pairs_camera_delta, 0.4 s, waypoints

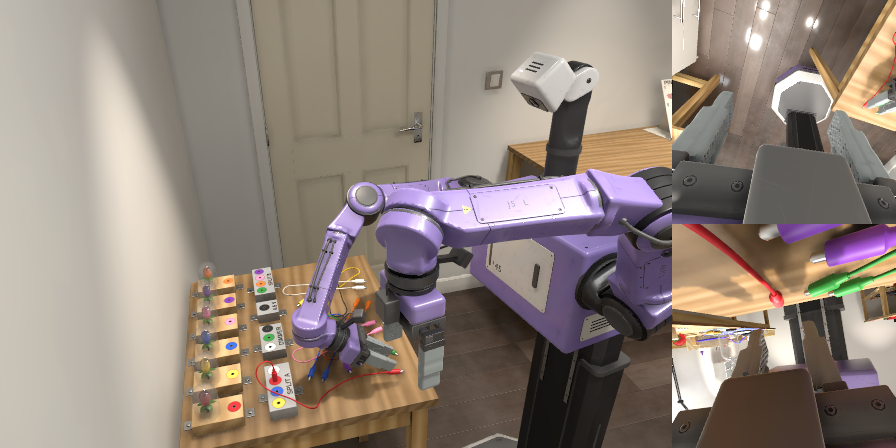R 121 313 1164, 87 41 29, -7 -47 88, 36. L 105 185 705, 5 88 47, -36 -42 83, 94. Base. Camera 882, -6 -88 -47

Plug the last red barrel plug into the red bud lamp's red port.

R: position x=+0 y=+2 z=+1 | L: position x=+1 y=+0 z=+0 | base forward=+0 left=+0 turn_left=+0.0
